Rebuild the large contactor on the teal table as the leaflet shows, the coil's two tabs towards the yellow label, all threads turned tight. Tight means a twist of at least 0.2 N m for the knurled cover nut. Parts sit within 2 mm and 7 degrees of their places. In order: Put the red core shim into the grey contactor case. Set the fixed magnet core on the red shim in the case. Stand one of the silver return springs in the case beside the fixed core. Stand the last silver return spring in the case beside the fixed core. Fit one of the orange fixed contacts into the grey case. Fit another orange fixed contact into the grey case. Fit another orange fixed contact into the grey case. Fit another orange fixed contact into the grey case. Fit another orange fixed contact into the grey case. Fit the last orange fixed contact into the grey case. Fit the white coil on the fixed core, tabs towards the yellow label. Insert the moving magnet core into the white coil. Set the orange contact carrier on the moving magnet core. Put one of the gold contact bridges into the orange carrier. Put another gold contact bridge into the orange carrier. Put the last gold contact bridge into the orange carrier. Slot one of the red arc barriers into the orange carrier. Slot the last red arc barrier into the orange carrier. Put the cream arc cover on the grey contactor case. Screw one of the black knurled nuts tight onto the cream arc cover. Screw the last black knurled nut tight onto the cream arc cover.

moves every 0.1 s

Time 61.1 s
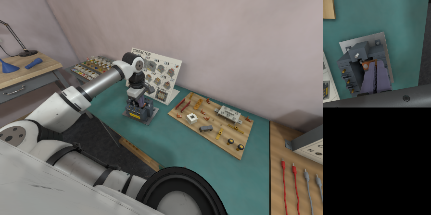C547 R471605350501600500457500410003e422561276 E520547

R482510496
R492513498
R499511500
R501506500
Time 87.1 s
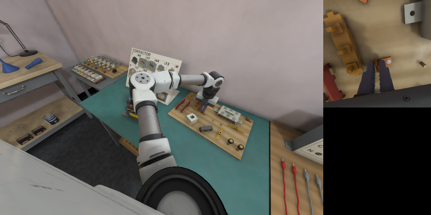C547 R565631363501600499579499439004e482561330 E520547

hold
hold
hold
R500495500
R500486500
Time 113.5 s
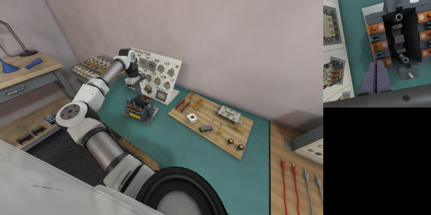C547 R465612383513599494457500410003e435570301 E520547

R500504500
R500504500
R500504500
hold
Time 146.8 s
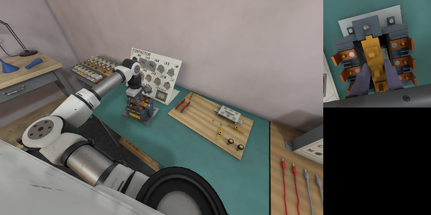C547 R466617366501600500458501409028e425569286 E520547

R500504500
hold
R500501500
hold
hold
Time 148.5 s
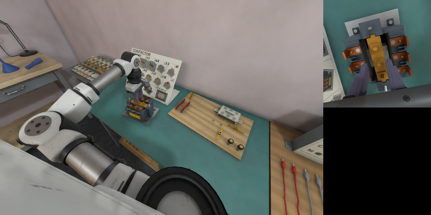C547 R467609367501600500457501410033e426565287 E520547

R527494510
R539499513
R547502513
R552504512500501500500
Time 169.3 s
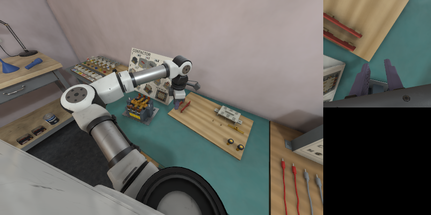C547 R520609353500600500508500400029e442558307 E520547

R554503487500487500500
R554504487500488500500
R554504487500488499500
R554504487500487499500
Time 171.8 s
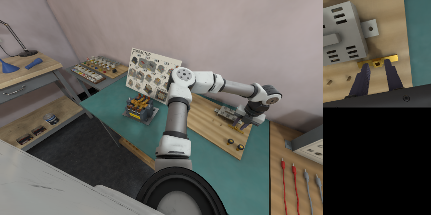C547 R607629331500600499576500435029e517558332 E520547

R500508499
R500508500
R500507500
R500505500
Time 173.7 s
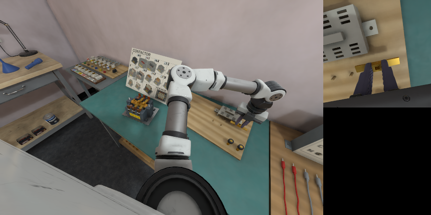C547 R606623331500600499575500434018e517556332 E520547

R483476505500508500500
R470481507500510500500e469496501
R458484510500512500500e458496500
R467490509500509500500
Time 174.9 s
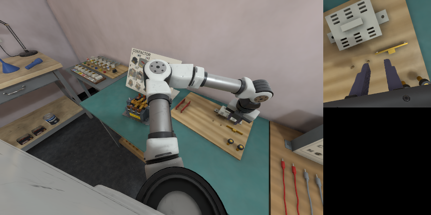C547 R595618332516597517568502426028e496550330 E520547

R510508490513496486500
R510507489513496486500
R510507489512496486500
R510508490511496486500
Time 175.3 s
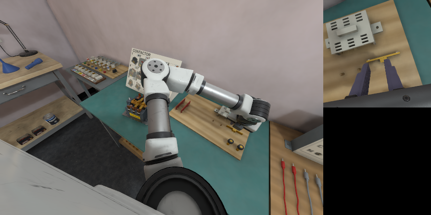C547 R599621328534587536572501431028e494549330 E520547

R509509490510497487500
R507511493508498490500
R504513496506498493500
R501514499503499496500
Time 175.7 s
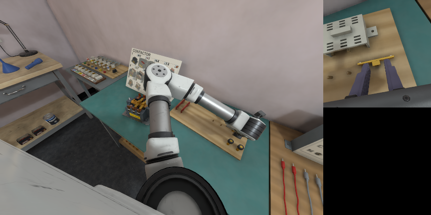C547 R601626325543577547575498434028e496554331 E520547

R500513500
R500509500
hold
hold
hold
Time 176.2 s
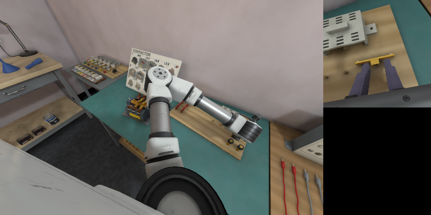C547 R601629325544577547575498434028e496557332 E520547

R499501502501499500500
R498501503501498501500
R499502503501499501500
R501503503
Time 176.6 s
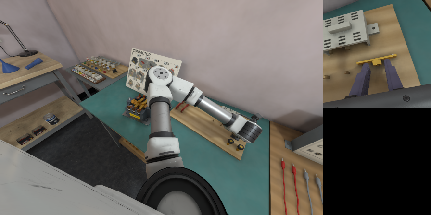C547 R601629327542577548576499435028e497557332 E520547

R502504503
R502504503
R502504503
R502504502
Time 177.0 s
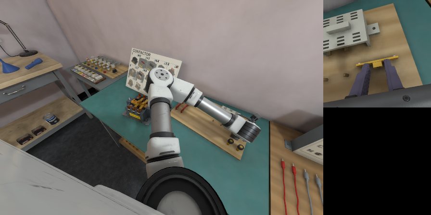C547 R602631328542577548576499435028e498558333 E520547

R502503502e502499500
R501503502
hold
R501501501
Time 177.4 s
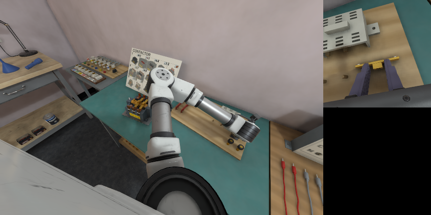C547 R602632328542577548576500435028e498558333 E520547

hold
hold
hold
R500500500500500500482
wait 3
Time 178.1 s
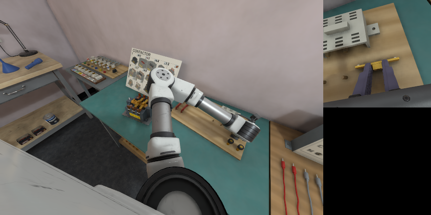C547 R602632328542577548576499435020e498558333 E520547

hold
hold
R500496500500500500493
R500488500
R500478500
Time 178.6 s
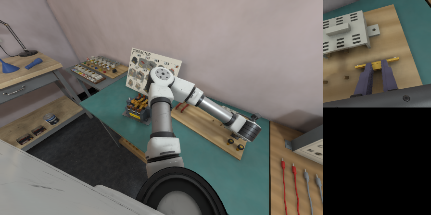C547 R602630328542577548576499435017e498557332 E520547

R500468500
R500465500
R500468500e491495498
R497477501494498501500e490505500
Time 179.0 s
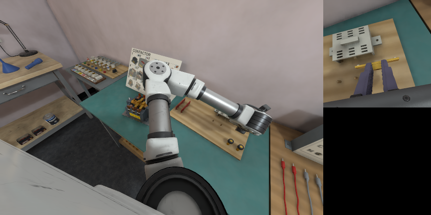C547 R602618328542577548575499434017e495551331 E520547

R492488500483496504500e488507500
R484496499474494507500e484509500
R478499498467492508500
R473501498464491510500
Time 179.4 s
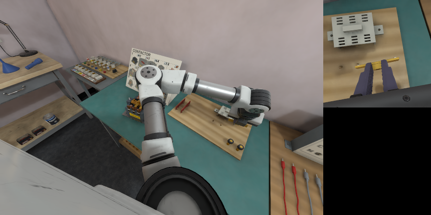C547 R596613328532592522581485444017e488556331 E520547

R471501498463491512500e491513501
R470501498464491515500
R470500498464490516500
R470500497465490518500
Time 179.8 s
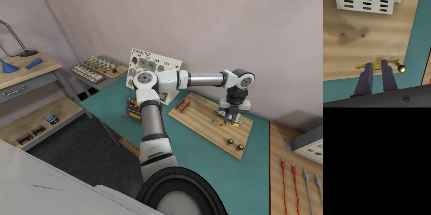C547 R584613327514595473591477466017e486562332 E520547

R470499497466491519500
R473499497468493519500
R477499498472494518500
R484504499478496515500
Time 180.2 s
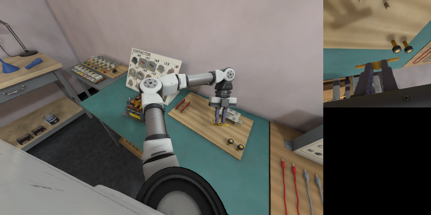C547 R573612326498577437598489483017e490569334 E520547

R491510499486497511500
R496519498492499506500
R498527499
R499532500
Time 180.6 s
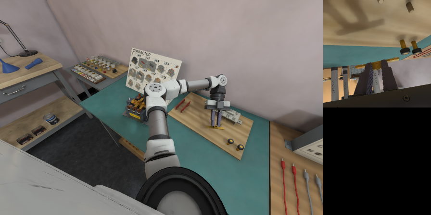C547 R570620326490563423599500487017e493576334 E520547

R500529500
R500523500
R500516500
R500510500
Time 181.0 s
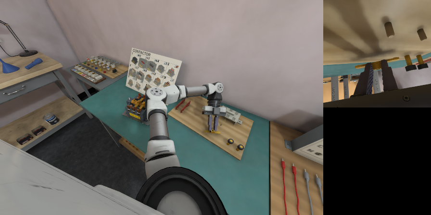C547 R570630326491563423599499487017e493581334 E520547

hold
hold
hold
R500500500500500501500
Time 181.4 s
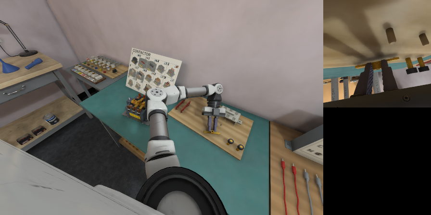C547 R570631326490563423599500487017e494582334 E520547

R499501500
R499502500
hold
R500502500
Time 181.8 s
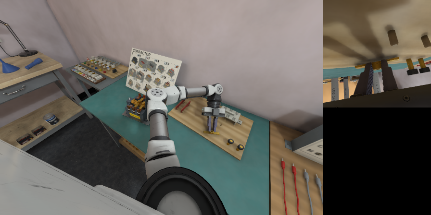C547 R569632326490563423599500487017e494582334 E520547

R500502500
R500502500
R500502500
hold
R500500500
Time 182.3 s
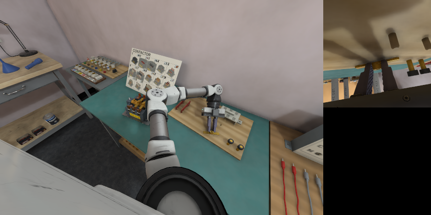C547 R569632326490563423599500487017e494582335 E520547

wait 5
R500500500500500500513
hold
hold
hold
hold
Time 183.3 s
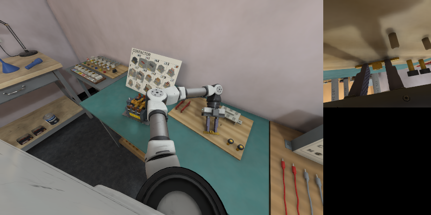C547 R569632326490563423599500487030e494582334 E520547

hold
hold
R500498502
R501495505
R501492509
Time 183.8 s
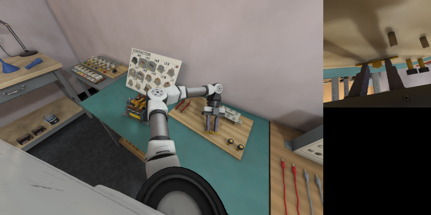C547 R570631327490563423599500487030e494582335 E520547

R501490513
R502487516e510489502
R502486518e512482501
R502490512e510485501
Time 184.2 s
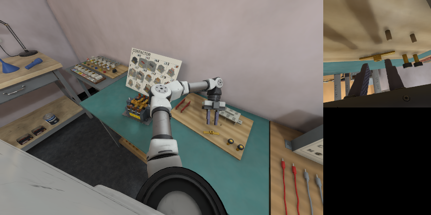C547 R570626334490563423599500487030e498577335 E520547

R500496505e503493500
hold
R500500500
hold
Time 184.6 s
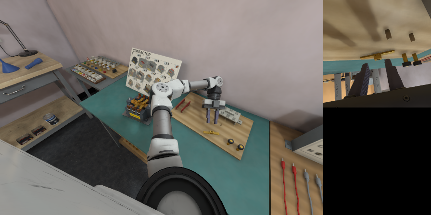C547 R571625334490563423599500487030e499575335 E520547

R500494500501500500500
R500488500502500500500
R500489497510500499500
R499496493519500498500
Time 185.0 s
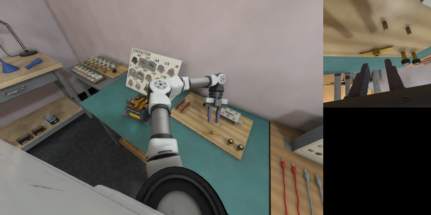C547 R571622334490568427599500487030e497571335 E520547

R497501488528500496500
R497503485534500495500
R498504485535500495500
R498504485533500496500e479466486
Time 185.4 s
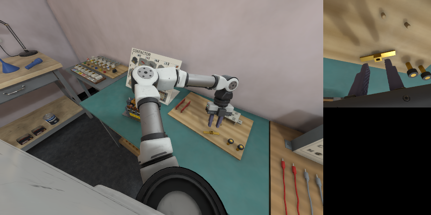C547 R570623328496596471599500488030e485555330 E520547

R499505488528500496500e484483491
R500506492523500496500e489495495
R500509496514500498500e495508501
R500511498506500499500e498515504
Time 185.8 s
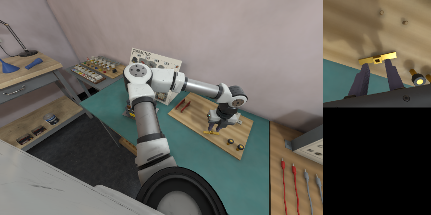C547 R569627325500600499599500488030e480552328 E520547

R500509500501500500500
hold
hold
R500504499
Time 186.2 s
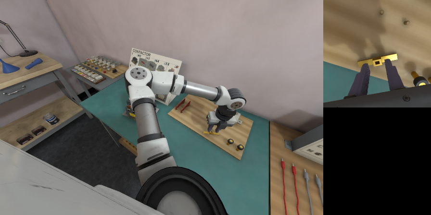C547 R569629325500600500599500488030e480555328 E520547

R500507500
R500509500
R501509500
R501508499
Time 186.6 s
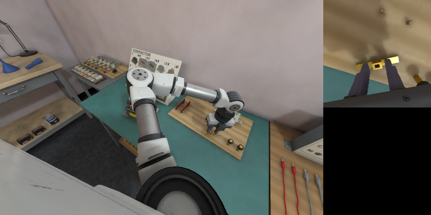C547 R569632325500600500599500488030e481556329 E520547

R500506500
hold
R500501500
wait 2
R500500500500501500479
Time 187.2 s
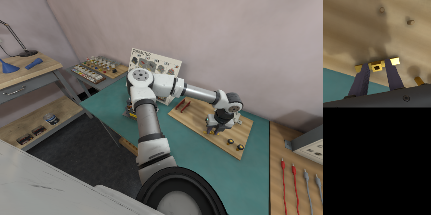C547 R569634325500600500599500488030e481557329 E520547

hold
R500500500500500500500
hold
hold
hold
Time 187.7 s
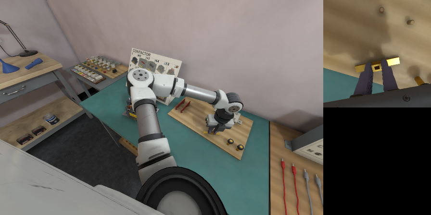C547 R569634325500600500599500488018e481557329 E520547

R500495500
R500485500
R499476500500499500500
R498470501500498500500
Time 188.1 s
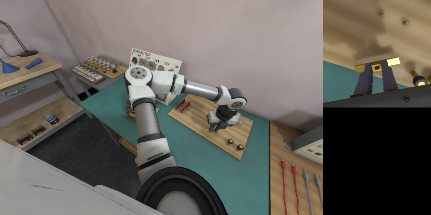C547 R569626324500600500599500489018e480554328 E520547

R492470504500495500500
R481474508500491500500
R469479513500487500500
R458482517500485500500
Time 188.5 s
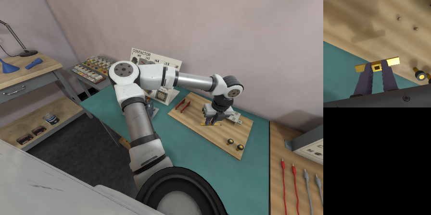C547 R559616329500600500600500503018e472548323 E520547

R452485519500484500500e456499476
R449488520500484500500e455515478
R448490521500485501500e457517477
R447491522500485501500e463508474
